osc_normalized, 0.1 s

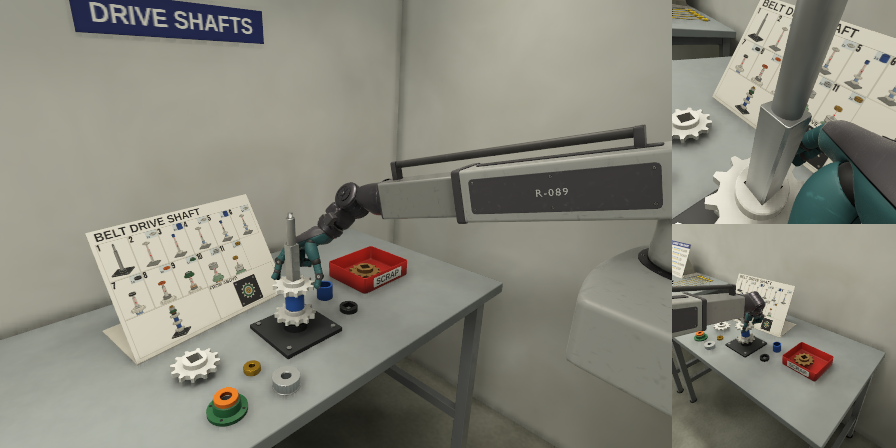R 685 298 127, -22 32 -92, 84 55 -1, 93, tips 15 -8 122, 24 102 119, 7 103 123, -9 31 78, -18 32 70. Base. Camera -82 680 560, 79 -51 -33, -55 -84 -1

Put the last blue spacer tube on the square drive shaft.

[0.001, -0.003, 0.065, 0.000, 0.000, 0.000, -0.76, 0.000, 0.021, -0.003, 0.000, -0.019, 0.003, 0.000, -0.023, 0.000, 0.000, 0.000, 0.000, 0.000, 0.000, 0.000, 0.000, 0.000, 0.000]
